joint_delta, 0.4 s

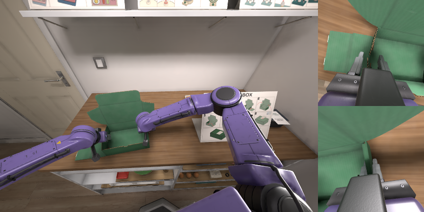R joints 104 26 61 106 -88 -76 114, 526 -75 27, 40 -6 -92, -12 -99 1, 13. L joints 92 56 78 120 -99 -78 87, 524 172 65, 49 -7 -87, -13 -99 0, 44. Torso joints 747. Base. Head -18 43. Camera 126 -25 609, 70 -23 -68, -31 -95 0

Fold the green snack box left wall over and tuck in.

R491495497493494499505487 L569548535406799360340515 B500500500
